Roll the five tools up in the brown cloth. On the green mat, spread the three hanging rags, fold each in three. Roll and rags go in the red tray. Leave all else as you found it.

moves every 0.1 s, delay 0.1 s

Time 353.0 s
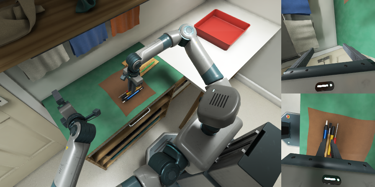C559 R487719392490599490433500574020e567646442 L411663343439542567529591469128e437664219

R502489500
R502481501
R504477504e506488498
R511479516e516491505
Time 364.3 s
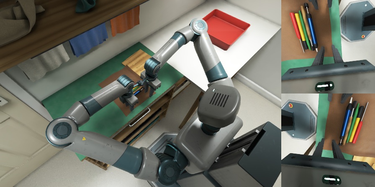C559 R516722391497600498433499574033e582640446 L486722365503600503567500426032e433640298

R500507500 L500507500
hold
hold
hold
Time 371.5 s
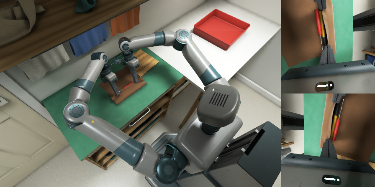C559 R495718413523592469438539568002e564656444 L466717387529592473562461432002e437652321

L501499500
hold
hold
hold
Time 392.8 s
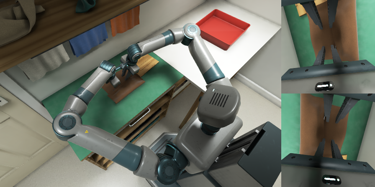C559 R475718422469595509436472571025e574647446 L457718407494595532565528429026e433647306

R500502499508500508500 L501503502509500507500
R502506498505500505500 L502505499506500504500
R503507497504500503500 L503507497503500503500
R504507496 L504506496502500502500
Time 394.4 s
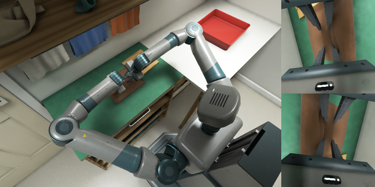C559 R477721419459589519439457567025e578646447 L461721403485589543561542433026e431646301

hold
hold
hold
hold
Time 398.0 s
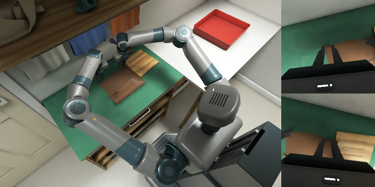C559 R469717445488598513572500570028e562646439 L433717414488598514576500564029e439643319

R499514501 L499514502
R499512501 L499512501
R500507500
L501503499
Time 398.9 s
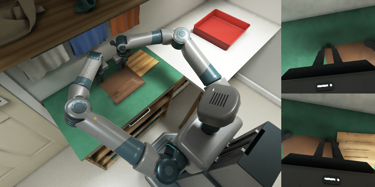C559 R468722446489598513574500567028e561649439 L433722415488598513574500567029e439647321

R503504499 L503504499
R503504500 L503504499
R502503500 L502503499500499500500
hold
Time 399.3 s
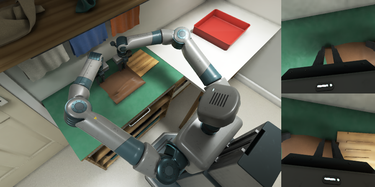C559 R468723446489598513574500567028e561649439 L433723415488598513574500567029e439646321

hold
L501499499500500500497
L501499499500500500496
hold
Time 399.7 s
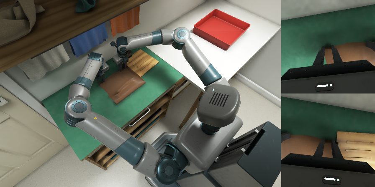C559 R468724446488598513574500567028e561649440 L433724415488598513574500568026e439647321

L501500499500500500503
hold
hold
hold
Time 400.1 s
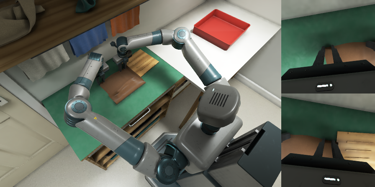C559 R468724446488598513574500567028e561649440 L433724415488598513574500568028e439647321

R501501500 L501500500
R501502500 L501501500
R501503500 L501502500
R501504500
R501503500500500500497
R501503500500500500504 L501503500500500500496
R500503499
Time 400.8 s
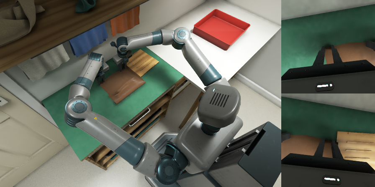C559 R468724446488598513574500567026e561650440 L433724415488598513574500568028e439647321

R499503499500500500505 L502503501500500499492
R499503498 L503503502
R498503498499499501505 L503502502501500499495
R498503497 L504502503
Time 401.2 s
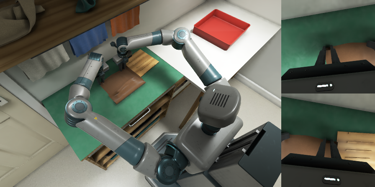C559 R468724446488598513574500567018e561650440 L433724415488598513574500568019e439647322

R498503497498500502496 L504502503502500498495
R497503497498500503500 L504502503502501497500
R497503497497500503497 L504502503503500497497
R497503496497500503500 L504502503503500497500
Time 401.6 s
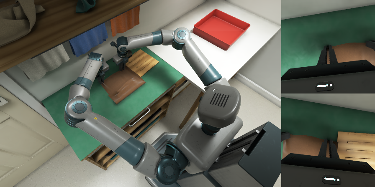C559 R468724445487598512574502567011e561650440 L434724415490598514574498568010e439648321

R497502496497500504495 L504502503503500497495
R497502496496500504500 L504502503504500496500
R497503496496500504500 L504502503504500496500
R498503497497500503500
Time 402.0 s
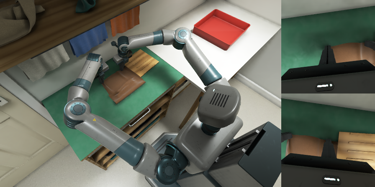C559 R467724445483598509574506567000e563651441 L435724416493598517573494568002e437649320

R499503497 L504502502502501498500
hold
hold
L502502501
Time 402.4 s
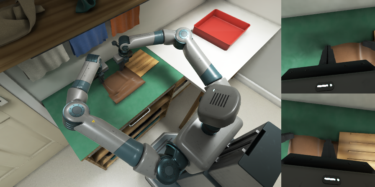C559 R467724444481598507574509567000e564652442 L435724416495598519574491567002e437649319

hold
hold
R501499499501500499510
R501498499501499498531
R503497500503499496500
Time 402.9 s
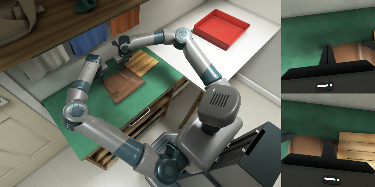C559 R467724444482598508574508567000e564652442 L435724416495598519574490567002e437650319

R505496501504500495500
R505499501504500496500
R504502501
R502504501
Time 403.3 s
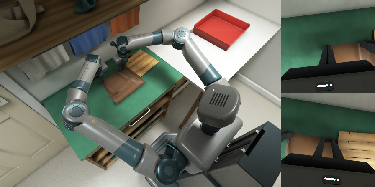C559 R468724444487598511574502568031e562650440 L435724416495598519574490567002e437649318

R501504500
R501503500
hold
hold
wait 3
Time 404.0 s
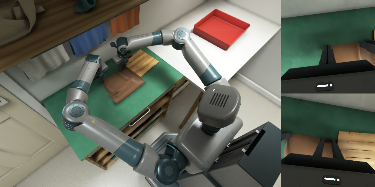C559 R468724445487598512574501568031e561650440 L435724416495598519574490567002e437650318

hold
hold
hold
R501503500500500500495
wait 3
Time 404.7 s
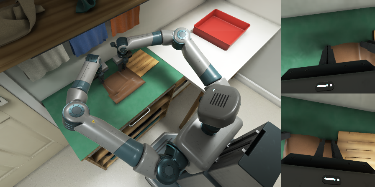C559 R468724445488598512574501568026e561650440 L435724416495598519574490567002e437650319

R500502499499500500494
hold
R500503499
hold
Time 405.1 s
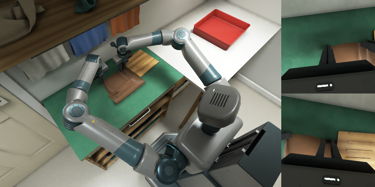C559 R468724445488599512574501568021e561650440 L435724416495598519574490567002e437650319

R500503499500500501495
hold
hold
hold
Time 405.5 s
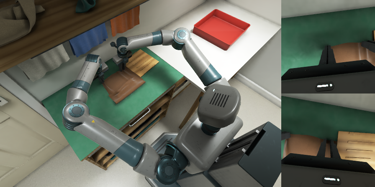C559 R468724445488598512574501568016e561650440 L435724416495598519574490567002e437650319

R500503499499500500494
hold
R500502499
hold
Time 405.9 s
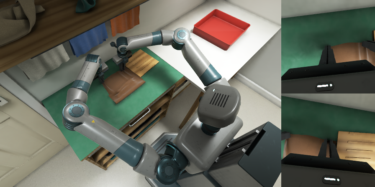C559 R468724445488599512574501568011e561651440 L435724416495598519574490567002e437650319

R500503499500500501497
R500503499500500501504
hold
R500502499500500500490
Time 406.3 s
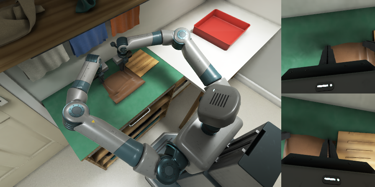C559 R468724445488598512574501568005e561650440 L435724416495598519574490567002e437650319

hold
R500503499
hold
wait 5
R501500498499500502500 L503499500501500500500
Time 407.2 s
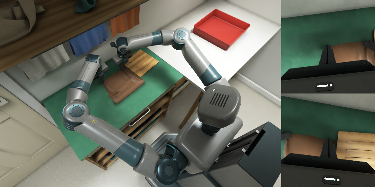C559 R468724445488598513574501568002e561650440 L435724416495598519574490567002e437650319

R502496498499500503500 L504495500
R503490497498499505500 L506490498502500502500
R504484496498499507500 L507485497503501503500
R506480494500499508500 L508480494504501504500
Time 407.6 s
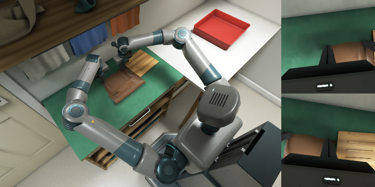C559 R468723445485598512574503568002e563650441 L436723416495598520574490567002e436649318

R508480493502499507500 L509480492504501504500
R509480491503499506500 L509480491505500505500
R510480490504500506500 L509480489506500505500
R511480489505500506500 L511480489506500505500
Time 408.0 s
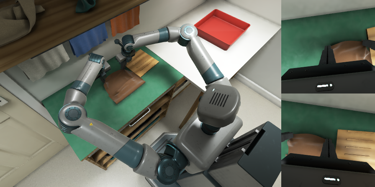C559 R470717443477596513572509569002e571646444 L438717414490596525575491566002e436644313

R512480488506500506500e516482500 L511480488506500505500e500484482
R511480488506500506500 L511480488506500506500
R511481488506500505500 L511480488506500506500
R509483490505500504500 L510483490505500505500
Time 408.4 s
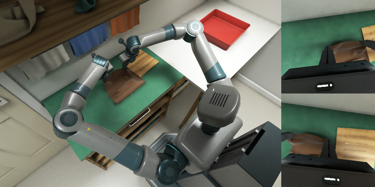C559 R474710439470593519572509569002e577640444 L442710410483593532575491565002e436638306

R507487492504500503500 L508487492504501503500
R505492495502500502500
hold
L501498499
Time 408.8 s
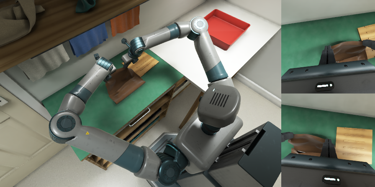C559 R476706436466591524571508570002e581636444 L444705408479590537576491564002e436635301

hold
hold
hold
B499500500
L501499500500500501500 B491500500
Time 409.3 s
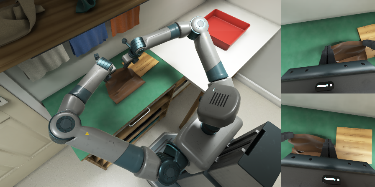C559 R476705436465591524571509570002e581636444 L444705407479590537576491564002e436635301

L501499499 B476500500
R503497498501500501500 B461500500
B452500500
B449500500
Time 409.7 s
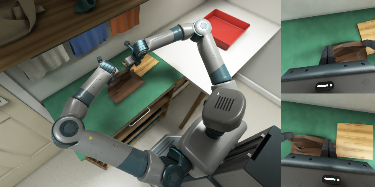C559 R482706429466591524571509570002e588636437 L450706401479591537576491564002e442634293

B454500500
B466500500
R498502502 B483500500
hold
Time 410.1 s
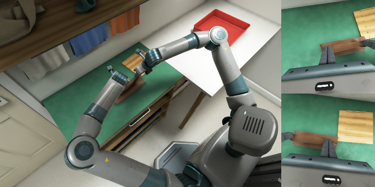C559 R497705414465590525571508570002e601636422 L465704385478590538576492564002e455635279

hold
hold
hold
hold
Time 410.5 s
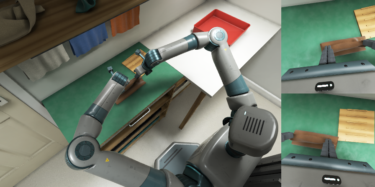C559 R496706414465591524571509570002e601636422 L464706386479591537576492564002e456635279

hold
hold
hold
hold
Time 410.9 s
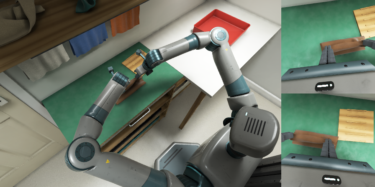C559 R497705414465590525571509570002e601636422 L465705385479590537576492564002e456635278

hold
hold
hold
hold
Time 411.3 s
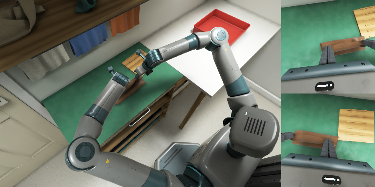C559 R497705414465590525571509570002e601636422 L465705385479590537576492564002e456635278

hold
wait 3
R502499498503500502500 L502499498503500502500
R504500496506500505500 L503500496505500505500
R507500494510500509500 L506500493509500509500
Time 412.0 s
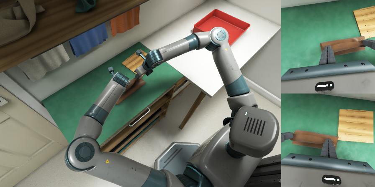C559 R497705413464590526571508570002e601636422 L465705385478590539576491564002e456635278

R509499492513500511500 L508500491512500512500
R510499490514500513500 L510499490514500513500
R510499489515500513500 L510500489515500514500
R509501489515500513500e501498499 L509501489515500513500e496504492
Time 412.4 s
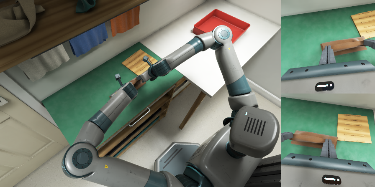C559 R499705411453579539570507571002e605634422 L467705382466579550577493563002e455634273

R509502490514500513500e497501499 L509502490514500513500
R508504490512500511500 L509503491512500511500
R508505491510500510500 L509505491510500510500
R508507492509500508500 L508507492509500509500
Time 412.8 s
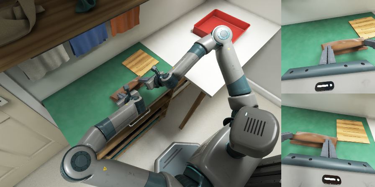C559 R502707408443564551569505572002e605633422 L470707379455564562578495562002e454636271

R507508492509500508500 L507508493509501508500
R507508492509500508500 L507508493509500508500
R507508492509500508500 L507508492509500508500
R507508493509500508500 L508508493509500508500e496519515
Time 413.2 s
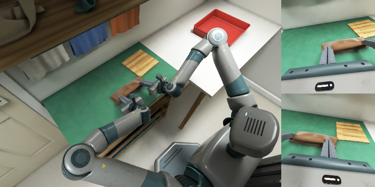C559 R505710405437553557569504572002e601637422 L472710376449553568579496562002e452641273

R507508493508500508500 L508508493509500508500e496519515
R506508493507500507500 L507508494508500506500
R505508494506500505500 L506508495506500505500
R504508495505500504500e486512499 L504507496504500504500
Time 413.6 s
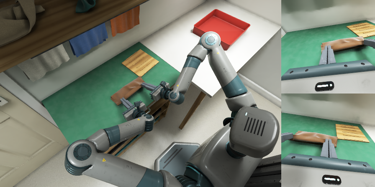C559 R507713403433541561568504573002e595643422 L474713374445541573579496561002e451647278

R504508496504500503500e488511499 L504508496503500504500
R504508497503500503500e490511499 L503508497503500503500
R503508497503500503500e490512500 L504509497503500503500
R503509497503500503500e490513500 L503508498504500503500
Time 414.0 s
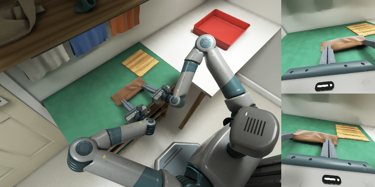C559 R508716402431536563568503573002e590647422 L475716373444536574579497561002e450652281

R503509497503500503500 L503508498503500503500
R503507498 L503507498503500502500
R502505498502500502500 L502505498502500502500
hold
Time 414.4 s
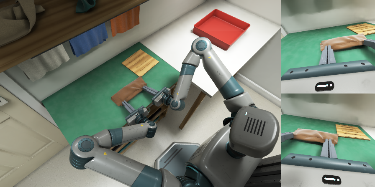C559 R508719401430532564568503573002e587651421 L476719372443532576579497561002e450657284

hold
hold
hold
hold
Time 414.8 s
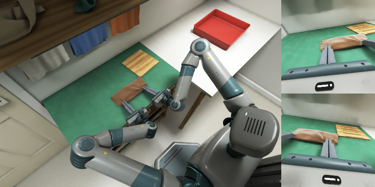C559 R508719401430531564568503573002e586652421 L476719372442531576579497561002e449659285

hold
hold
hold
hold
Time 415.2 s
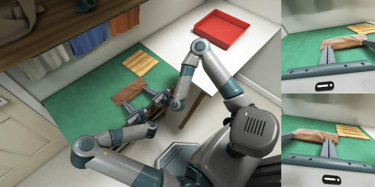C559 R508719401430531564568503573002e586652421 L476719372442531576579497561002e449659285

hold
R501499500500500500510 L501499500500500500510
R501500500500500500509 L501500500500500500509
R501501500500500500510 L501501500500500500520
